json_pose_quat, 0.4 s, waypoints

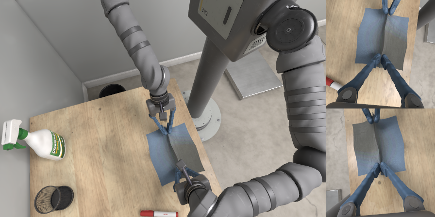R 440 214 889, 10 47 -88, 98 -21 0, 1. L 476 378 889, -10 -46 -88, -98 21 0, 2. Camera 559 390 1583, -21 -35 -91, -85 52 0
{"right": {"position": [0.440, 0.214, 0.889], "rotation": [0.155, -0.755, -0.607, -0.194], "gripper": 0.001}, "left": {"position": [0.476, 0.378, 0.889], "rotation": [0.187, 0.610, -0.755, 0.151], "gripper": 0.002}}

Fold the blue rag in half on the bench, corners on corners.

{"right": {"gripper": 0.000}, "left": {"gripper": 0.000}}
